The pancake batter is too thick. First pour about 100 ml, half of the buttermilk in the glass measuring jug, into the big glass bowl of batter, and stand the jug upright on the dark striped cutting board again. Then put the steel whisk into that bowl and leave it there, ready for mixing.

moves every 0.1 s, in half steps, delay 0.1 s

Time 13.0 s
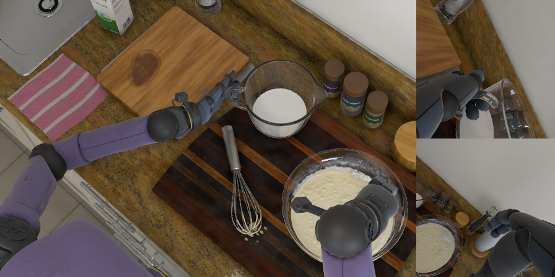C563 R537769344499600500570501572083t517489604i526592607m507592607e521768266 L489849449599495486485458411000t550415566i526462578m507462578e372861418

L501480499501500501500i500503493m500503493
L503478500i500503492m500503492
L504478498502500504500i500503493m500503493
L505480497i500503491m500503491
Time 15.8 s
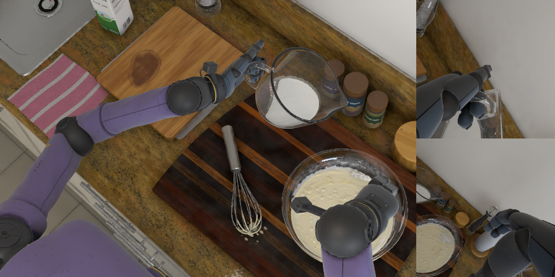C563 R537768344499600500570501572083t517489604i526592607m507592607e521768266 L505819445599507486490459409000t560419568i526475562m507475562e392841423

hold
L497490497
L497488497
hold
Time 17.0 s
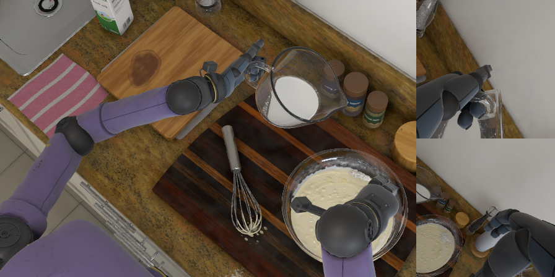C563 R537768344499600500570501572083t517489604i526592607m507592607e521768266 L505818445599507486490459409000t560419568i526475562m507475562e392841424

L496492496
L485486484498502496500
L471478469498504496500
L459470453500506497500
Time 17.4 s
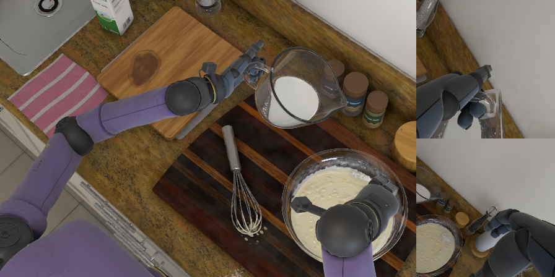C563 R537768345499600500570501572083t517489604i526592607m507592607e521768266 L503818443599506485489459409000t560419568i526475562m507475562e390841424

L449466439500510497500e465494512
L443462431499512499500
L440462431499510499500
L440460431498510496500
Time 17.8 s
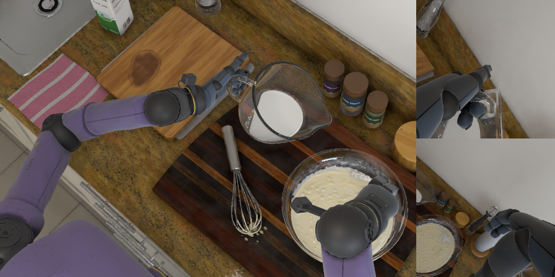C563 R537768344499600500570501572083t517489604i526592607m507592607e521768266 L492812431597507479483459410000t560419568i526475562m507475562e382840427

L443462431500512497500
L455464433500512500500i500500491e481480507
L469464435500514503500
L494468447503514505500
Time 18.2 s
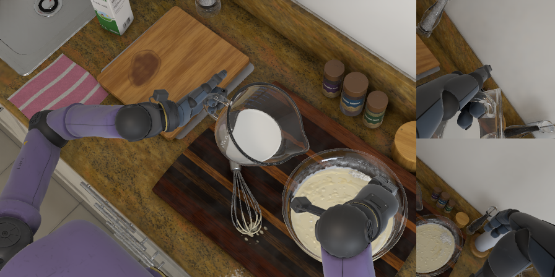C563 R536768344499600500570501572083t517489604i526592607m507592607e521768266 L481805416595508471477460412000t560419568i526475562m507475562e377836428

L519476463503512508500m500500491
L538484478505512510500
L544486486505510510500i500499491
L547488489506510508500m500499491
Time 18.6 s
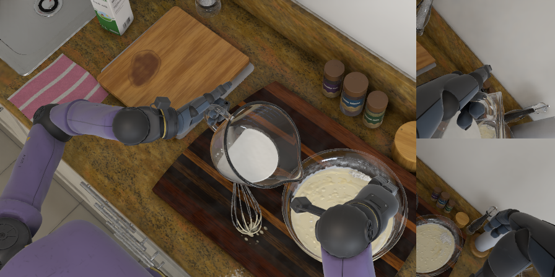C563 R537768344499600500570501572083t517489604i526592607m507592607e521768266 L486802409591517462471461412000t560419568i526476561m507476561e386831428

L549486490506510508500
L546488490505508510500
L540488490505508510500
L525490493
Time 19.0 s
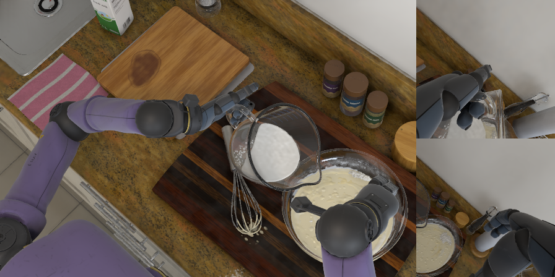C563 R537768344499600500570501572083t517489604i526592607m507592607e521768266 L497802407586527457469463413000t560419568i526476561m507476561e396826425

L507490498500502500500
hold
hold
hold
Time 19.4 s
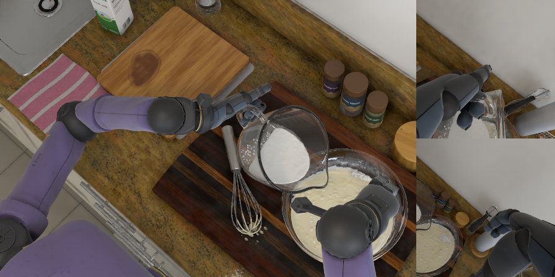C563 R537768344499600500570501572083t517489604i526592607m507592607e521768266 L500801406585529456468463413000t560419568i526476561m507476561e397826425

hold
L497494497
hold
L496494499
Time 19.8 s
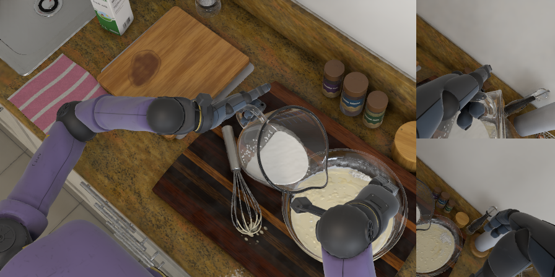C563 R537768344499600500570501572083t517489604i526592607m507592607e521768266 L500802406585529456468463413000t560419568i526476561m507476561e397826425

hold
hold
hold
hold
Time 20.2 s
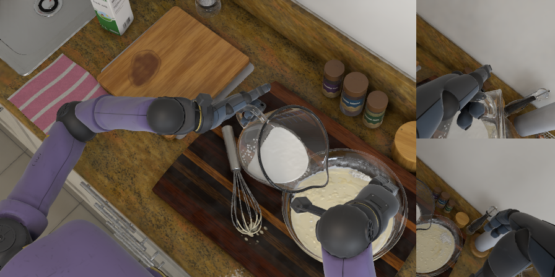C563 R537768344499600500570501572083t517489604i526592607m507592607e521768266 L500802407585529456468463413000t560419568i526476561m507476561e397826425

hold
hold
hold
hold
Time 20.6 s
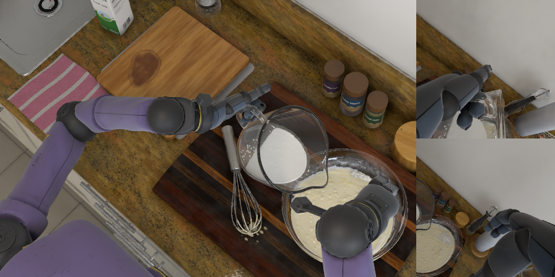C563 R537768344499600500570501572083t517489604i526592607m507592607e521768266 L500802407585529456468463413000t560419568i526476561m507476561e397826425

hold
hold
hold
hold
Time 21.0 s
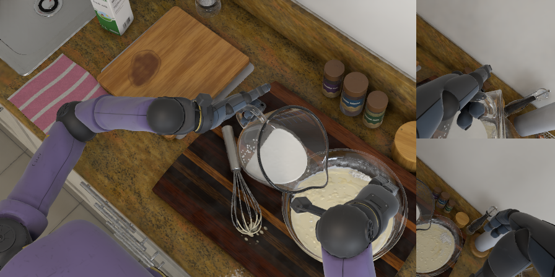C563 R537768344499600500570501572083t517489604i526592607m507592607e521768266 L500802407585529456468463413000t560419568i526476561m507476561e397826425

hold
hold
L504492498503500503500
L510492498506502508500
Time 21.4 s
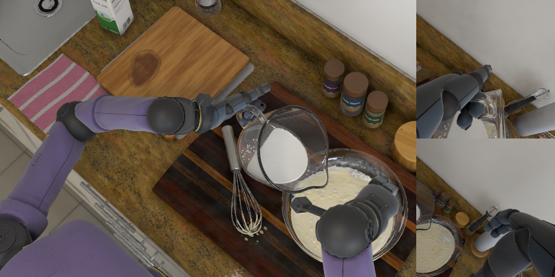C563 R537768344499600500570501572083t517489604i526592607m507592607e521768266 L500802407585530456468464413000t560419568i526476561m507476561e398825425

L514492496508502509500
L513492498507500507500
L510490498506500505500
L505490497504500504500
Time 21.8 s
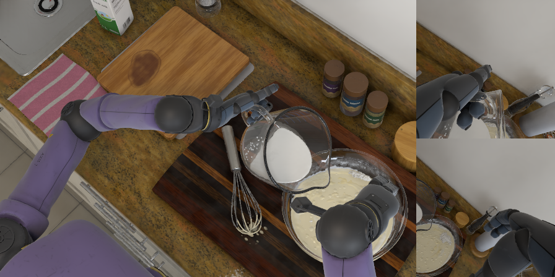C563 R537768344499600500570501572083t517489604i526592607m507592607e521768266 L503802406582538458469467411000t560419568i526476561m507476561e402822423

L501490496503500503500
L500492497503500503500
L501490496503500503500
L501488496502500504500
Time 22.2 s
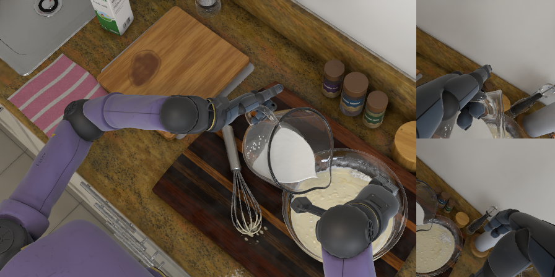C563 R537768344499600500570501572083t517489604i526592607m507592607e521768266 L505802406581542459470469410000t560419568i526476561m507476561e404820422

L502488494502500504500
L500490494503500503500
L500492494503500503500
L500490494503500503500
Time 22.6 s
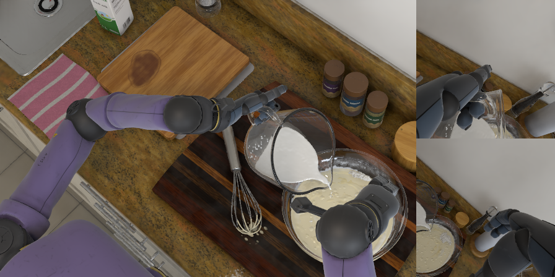C563 R537768344499600500570501572083t517489604i526592607m507592607e521768266 L506801405580545460471470409000t560419568i526476561m507476561e405818421

L501488496502500504500
L501488496502500504500
L500490494
L500490494503500503500e505488497
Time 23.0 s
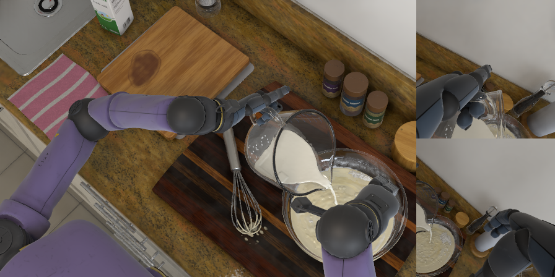C563 R537768344499600500570501572083t517489604i526592607m507592607e521768266 L507801404578548461472471408000t560419568i526476561m507476561e407816420

L500490494503500503500e505486497
L500488494502500504500e507488495
L500490494502500504500e508490494
L501490496503500503500
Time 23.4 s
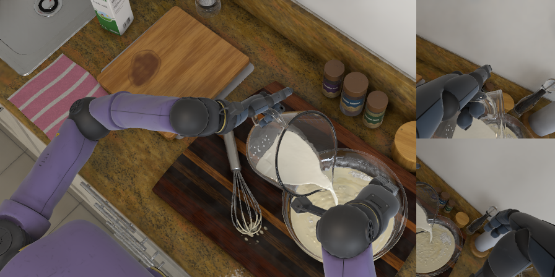C563 R537768344499600500570501572083t517489604i526592607m507592607e521768266 L508800403577551462473472408000t560419568i526476561m507476561e408814420

hold
hold
hold
hold
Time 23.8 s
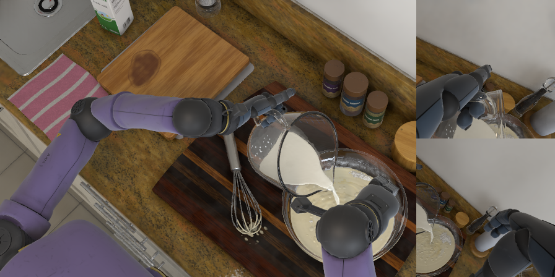C563 R537768344499600500570501572083t517489604i526592607m507592607e521768266 L509800403576552462473473408000t560419568i526476561m507476561e409813419

hold
hold
hold
hold
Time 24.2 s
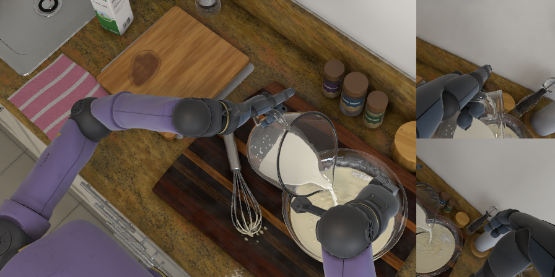C563 R537768344499600500570501572083t517489604i526592607m507592607e521768266 L509800403576552462473473408000t560419568i526476561m507476561e409813419

hold
hold
hold
hold
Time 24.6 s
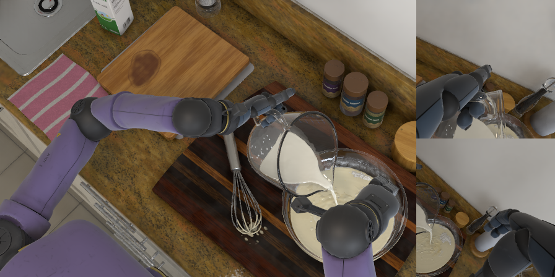C563 R537768344499600500570501572083t517489604i526592607m507592607e521768266 L509800403576552462473473408000t560419568i526476561m507476561e409813419

hold
hold
hold
hold
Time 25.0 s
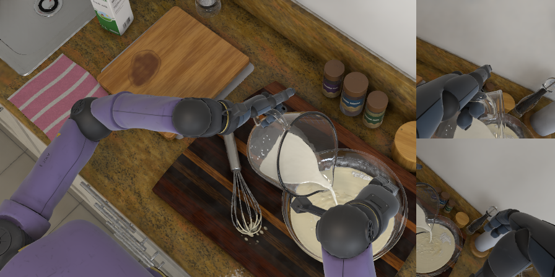C563 R537768344499600500570501572083t517489604i526592607m507592607e521768266 L509800403576552462473473408000t560419568i526476561m507476561e409813419

hold
hold
hold
hold
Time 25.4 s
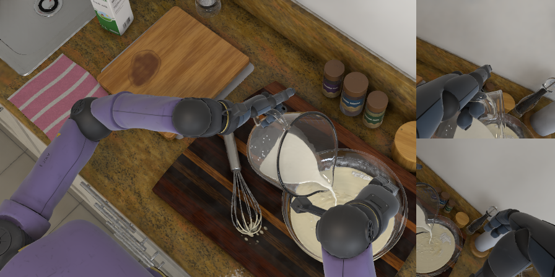C563 R537768344499600500570501572083t517489604i526592607m507592607e521768266 L509800403576552462473473408000t560419568i526476561m507476561e409813419

hold
hold
hold
hold
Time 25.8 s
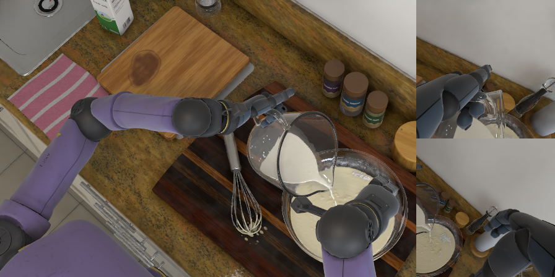C563 R537768344499600500570501572083t517489604i526592607m507592607e521768266 L509800403576552462473473408000t560419568i526476561m507476561e409813419

hold
hold
hold
hold
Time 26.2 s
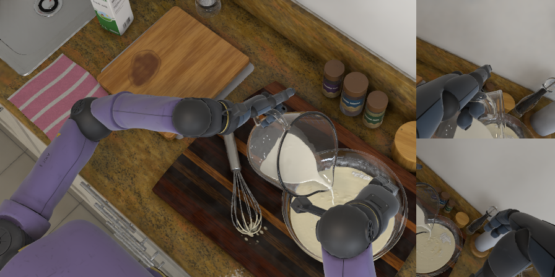C563 R537768344499600500570501572083t517489604i526592607m507592607e521768266 L509800403576552462473473408000t560419568i526476561m507476561e409813419

hold
hold
hold
hold
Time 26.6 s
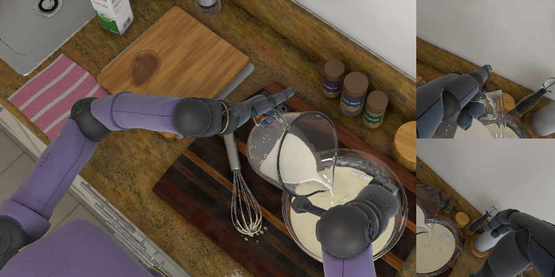C563 R537768344499600500570501572083t517489604i526592607m507592607e521768266 L509800403576552462473473408000t560419568i526476561m507476561e409813419

hold
hold
hold
hold
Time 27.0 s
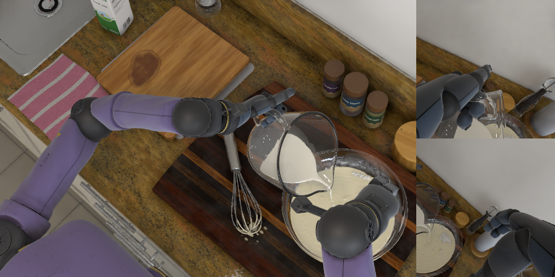C563 R537768344499600500570501572083t517489604i526592607m507592607e521768266 L509800403576552462473473408000t560419568i526476561m507476561e409813419

hold
hold
hold
hold
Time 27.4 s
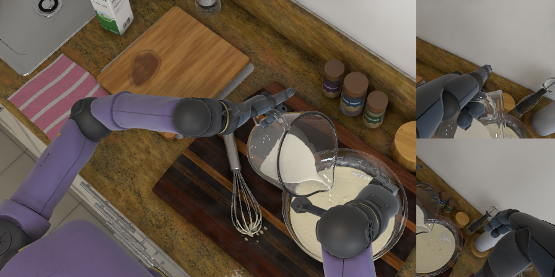C563 R537768344499600500570501572083t517489604i526592607m507592607e521768266 L509800403576552462473473408000t560419568i526476561m507476561e409813419

hold
hold
hold
hold
